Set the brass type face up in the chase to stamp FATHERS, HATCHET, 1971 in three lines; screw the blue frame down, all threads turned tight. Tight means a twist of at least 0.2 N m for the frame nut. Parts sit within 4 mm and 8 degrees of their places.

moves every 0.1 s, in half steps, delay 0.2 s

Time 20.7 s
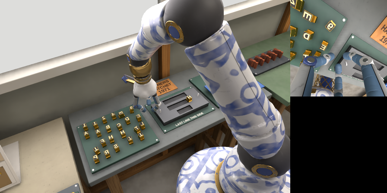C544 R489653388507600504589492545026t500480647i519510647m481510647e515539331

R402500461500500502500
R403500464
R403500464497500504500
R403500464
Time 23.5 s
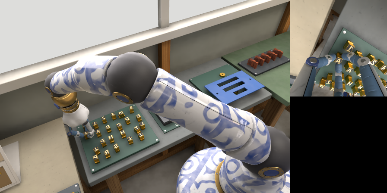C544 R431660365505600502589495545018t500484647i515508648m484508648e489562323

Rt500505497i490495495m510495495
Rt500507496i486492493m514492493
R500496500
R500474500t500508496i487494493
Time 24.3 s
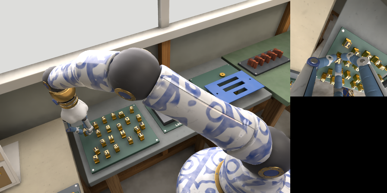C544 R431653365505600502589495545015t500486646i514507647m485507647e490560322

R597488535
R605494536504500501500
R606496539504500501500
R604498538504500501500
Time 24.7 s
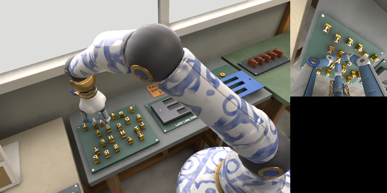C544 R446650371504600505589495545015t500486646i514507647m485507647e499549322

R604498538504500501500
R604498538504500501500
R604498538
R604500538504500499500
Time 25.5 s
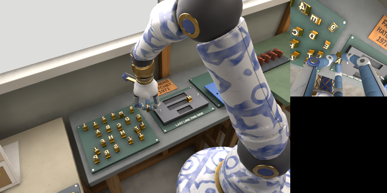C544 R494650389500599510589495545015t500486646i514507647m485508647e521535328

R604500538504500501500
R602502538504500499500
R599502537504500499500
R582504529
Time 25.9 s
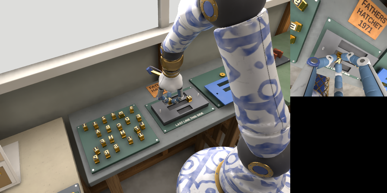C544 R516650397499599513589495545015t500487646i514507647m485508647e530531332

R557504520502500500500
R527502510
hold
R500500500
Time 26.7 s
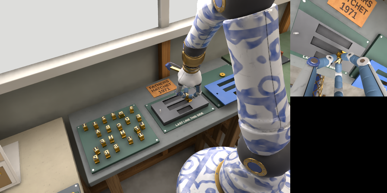C544 R532651403499599515589494545015t500487646i514507647m485508647e537531336

R499524504
R502518502
R502510498
R503506496
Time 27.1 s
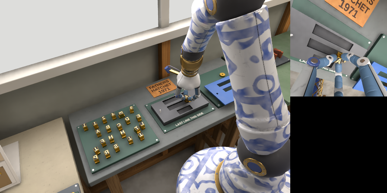C544 R531655404501599516590492543015t500487646i514508647m485508647e534533339

R500506498493500496500
R499506504487500493500
R499510506484500490500
R501512506483500492500
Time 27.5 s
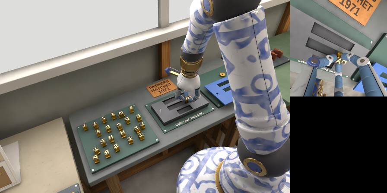C544 R532656404503599513590492543015t500487646i514507647m486508647e533534340

R501510504489500496500
hold
hold
hold
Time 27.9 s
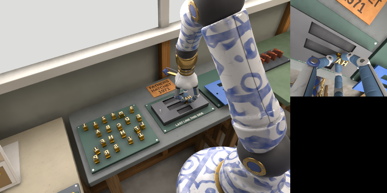C544 R531658404507600504589492544015t500487646i514507647m486508647e528537345

Rt500503499i492498497m507498497
Rt500501500i500500501m501500500
Rt500499500i501500500m499500500
Rt500498500i501501500m499501500
Rt500497500i501502499m498501500
Rt500497500i502502500m498502500
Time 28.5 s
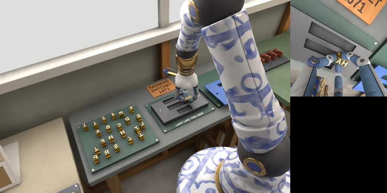C544 R532658404507600504589492544017t500486646i516507648m484508647e528538345

Rt500495500i503503499m497503500
Rm499502500
Ri501502499
Ri500501500
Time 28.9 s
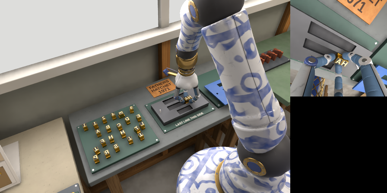C544 R532659404507600504589492544025t500481646i518509647m482510647e528538345

R500490502
R500474502
R489468494500498500500
R468478479500496500500
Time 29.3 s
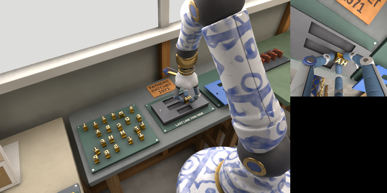C544 R532657405507600504589492544027t500479646i519511647m482511647e528537345

R444490464498492500500
R430496453498488500500
R421498447498488502500
R420500444500488502500
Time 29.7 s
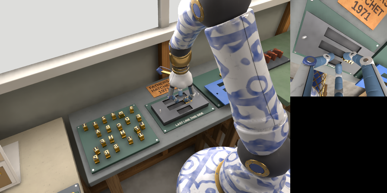C544 R523653399507600504587492548027t500479646i519511647m482511647e528535339

R419500446500488502500
R419498446498488502500
R419500446498488502500
R419500446498488502500
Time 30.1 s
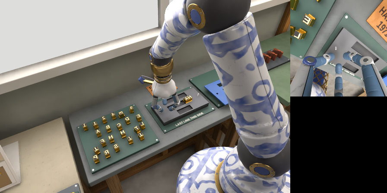C544 R506653388506600504583493556027t500479646i519511647m482511647e525534332

R421502447500488502500
R421504447500488502500
R430506453498490502500
R448508467498492502500
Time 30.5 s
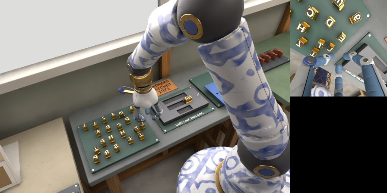C544 R489653376505600504578494563027t500479646i519511647m482511647e521534326

R468506479
R486502491500498502500
hold
hold
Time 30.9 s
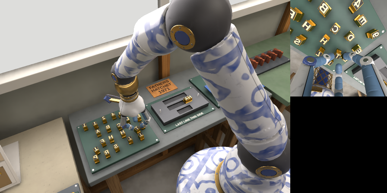C544 R479655369504600504575494566027t500479646i519511647m482511647e516536323

hold
hold
R502510498
R502522498
R502526498
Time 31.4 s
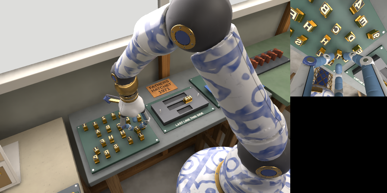C544 R479655369504600503574495567027t500479646i519511647m482511647e516536323

R500524500
R500514500
hold
hold
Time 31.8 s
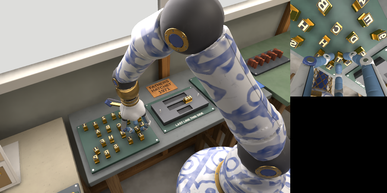C544 R479660369504600503574495567027t500479646i519511647m482511647e514538325

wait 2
Rt500505500i496497500m505497500
hold
Rt500505500i495497500m505497500
Rt500505500i499500500m501499499
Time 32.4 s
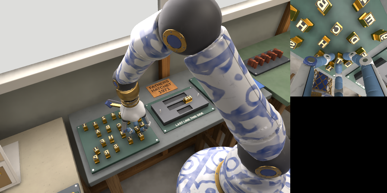C544 R479660369504600503574495567022t500482646i517510647m484510647e513538325

Rt500501500i498500499m502499499
Rt500503498i494497497m507496497
Rt500505497i489494495m511494495
Rt500508496i487493493m514493493
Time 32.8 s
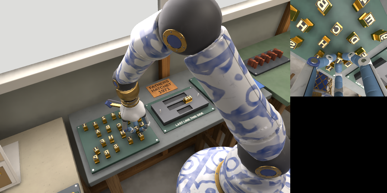C544 R479660369504600503574495567018t500485647i516509647m485509647e513538325

R500486500i487494494m513494494
R500460500
R512450509502502500500i488495494
R536460524504506501500
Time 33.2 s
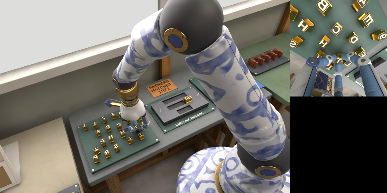C544 R479658369504600503574495567015t500486646i515507646m486507647e514538324

R559474539504510501500
R577484551506512501500
R586492557505512503500
R590496558507514504500
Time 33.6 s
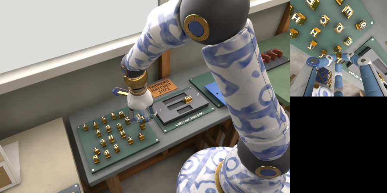C544 R488650375503600506578494563015t500486646i515507646m486507647e521533323

R590498558507514504500
R590500558507514504500
R590502560507514504500
R590502560507514504500
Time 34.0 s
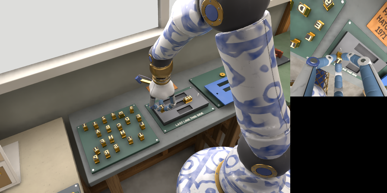C544 R507650388500599511584494554015t500486646i515507646m486507647e529531327

R577502551505512503500
R559504539504510501500
R536504524504506501500
hold
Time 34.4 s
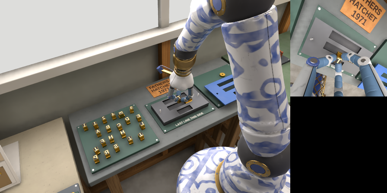C544 R525650399499599515589495546015t500486646i515507646m486507647e534531333

hold
hold
Rm513496493
R502500500
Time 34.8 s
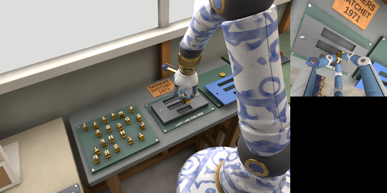C544 R528651401499599516590494544015t500486646i515507646m486507647e535531335

R502510500498502498500
R502522502
R500524502
R502518500
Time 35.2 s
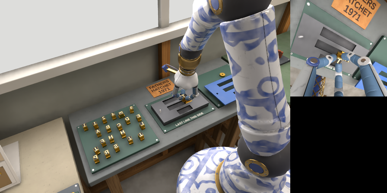C544 R528652402500599515590494544015t500486646i515507646m486508646e535531336

R502510498
R503506496
R500506500493500496500
R499506504485500493500i487496494m512495494
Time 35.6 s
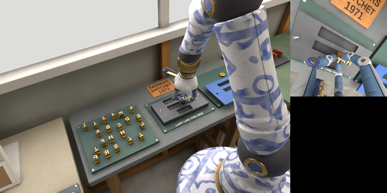C544 R528656402500599515590493543015t500486646i515507646m486508646e533533338

R498510508483502492500
R501512506485502493500
R501508504491500496500
hold
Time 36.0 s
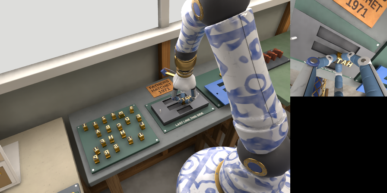C544 R528658402504600506590494543015t500486646i515507646m486508646e529536342

hold
Rt500505498i490497496m510497496
Rt500502499i497499499m503499499
Rt500499500i501500500m499500500
Rt500499500i501501500m499501500
Rt500498500i501501500m499501500
Rt500498500i502502500m498502500
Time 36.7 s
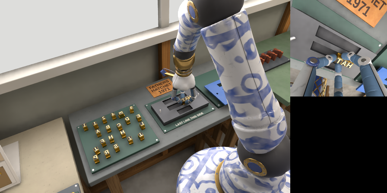C544 R528658403505600503590494544018t500485646i517507646m485507647e528537344

Rt500497500i502502500m498502500
hold
R500500500t500497500i500501500
Rm499501500
R500498500t500498501
R500482500i500501500
R494468499
R472472488
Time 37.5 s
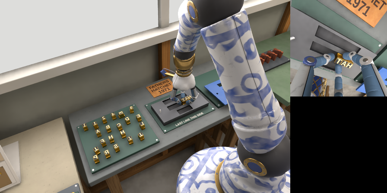C544 R528658403505600503590494544025t500480646i518510647m482510647e528537344

R445484478
R419492467498498500500
R404496460
R397498456500498500500
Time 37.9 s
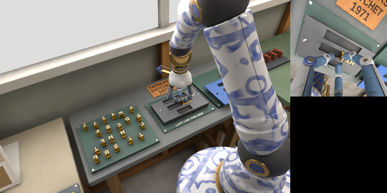C544 R525654401505600503590494544026t500479647i518510647m482510647e527535339

R397500454500498500500
R397500454
R399500456500498502500
R397500456
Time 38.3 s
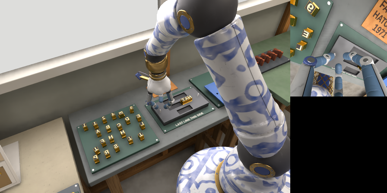C544 R501653391506600503589493545026t500479647i518510647m482510647e520536333

R397502456500498502500
R398504458
R402506459500498502500
R421508465
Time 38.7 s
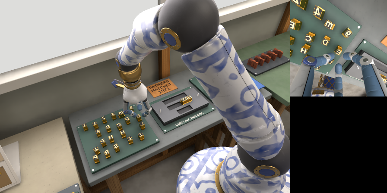C544 R482653383505600503589494546026t500479647i518510647m482510647e512540327

R446508476
R474504488
hold
R500500500
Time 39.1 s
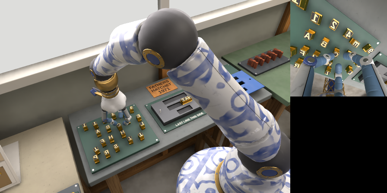C544 R463655374505600503588494547026t500479647i518510647m482510647e504545324

hold
R500502500500498500500
R502510500500494500500
R502518500498490500500
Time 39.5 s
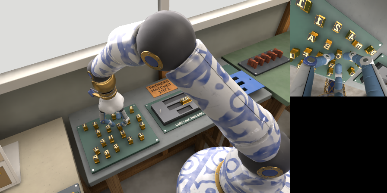C544 R461655374505600503588495547026t500479647i518510647m482510647e504545324

R500524500
R500524500500498500500
R502514500
R502504500
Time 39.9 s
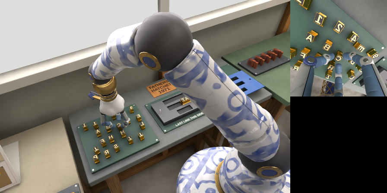C544 R462658374505600502586495551026t500479647i518510647m482510647e503546325

hold
hold
Rt500506500i496498500m505498500
hold
Rt500506500i496498500m505497500
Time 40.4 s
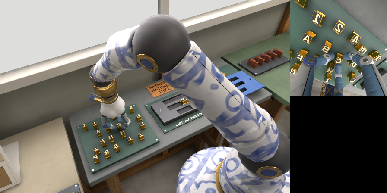C544 R462660374505600502586495551026t500479647i518510647m482510647e502547326

Rt500506500i499500500m501499500
Rt500503498i496498498m504497498
R500500500t500506496i492495495m509495495
Rt500508495i487492493m513493493
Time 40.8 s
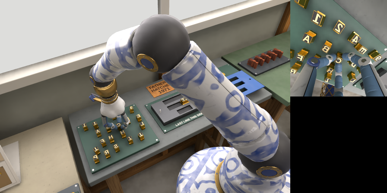C544 R462660374505600503586495551018t500485647i516509647m485509647e502547326

Ri488493494m512494494
R500486500m512495494
R500460500
R513450505m512496494
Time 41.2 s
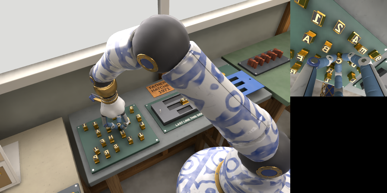C544 R462660374505600502586495551015t500487646i515508646m486507646e502547326

R539460516502502500500
R566474528504502503500
R585484534505502503500
R594490538506504501500
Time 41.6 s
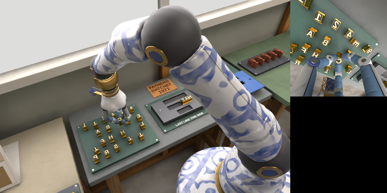C544 R465652375504600503586495551015t500487646i515508646m486508646e507542324

R596496538506504501500
R598498541506504501500
R596498538506502501500
R596498538506502501500
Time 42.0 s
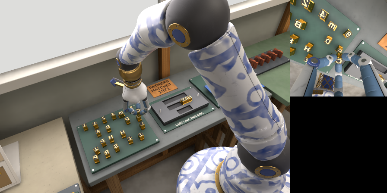C544 R484650383502600507587495549015t500487646i515508646m486508646e517536326

R596500538506504501500
R598500539505504503500
R596502538505504503500
R585504534506504501500t500507497i487495494m512497495
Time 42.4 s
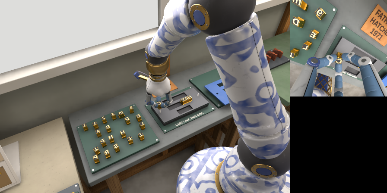C544 R505650392501599511588494547015t500487646i515508646m486508646e527532329

R564504528506502501500
R539502516
hold
hold
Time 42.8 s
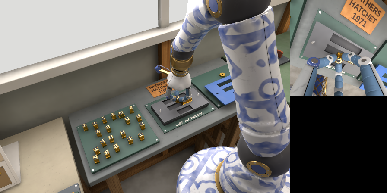C544 R522651399498599515589495544015t500487646i515509646m486508647e534531333

R498500500
R500500500
R500508500500504498500
R500520500500510498500
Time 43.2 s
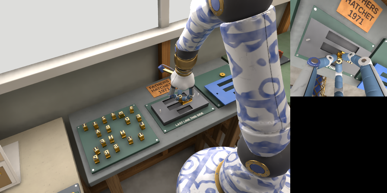C544 R524651400499599516589494544015t500487646i515509646m486508647e534531334

R498526500500510498500
R500522500
R502514498t500506497i488495494m513496494
R505508497
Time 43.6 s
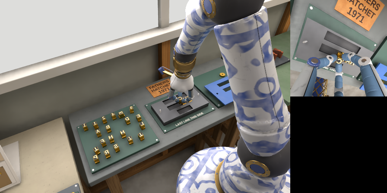C544 R524654400501599516591493540015t500487646i515509646m486508647e531532336

R502506498496500497500
R498506502491500494500
R497508504485500493500
R499510506483500492500
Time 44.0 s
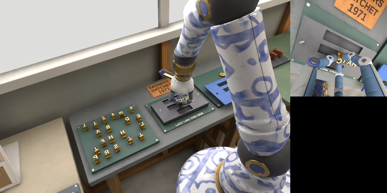C544 R525657400501599515592493539015t500487646i516509646m487508647e530533337

R499512506485500493500
hold
hold
R502502500
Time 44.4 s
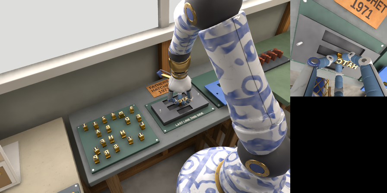C544 R524658401506600506591492540015t500487646i516508646m487508646e525537342

hold
Rt500504498i488496495m511497495
Rt500502499i494498498m505499498
Rt500499500i500501500m499500500
Ri501501500m499501500
Rt500499500i501501500m499501500
Rt500498500i502501500m499502500
Rt500497500i503502500m498502500
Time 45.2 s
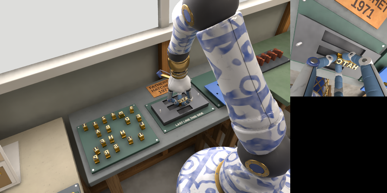C544 R524659401507600504591492540018t500486646i517509646m485508647e525538342

Rt500497500m498502500
Rt500496500i501501500m498501500
Ri499500500
Rt500497500i498499500
R500488502
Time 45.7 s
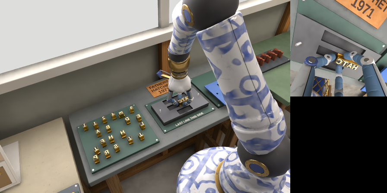C544 R525659401507600504591492540025t500482646i520511646m483511647e525538342

R498470500i499500500
R482468490
R460480475
R434490462500498500500
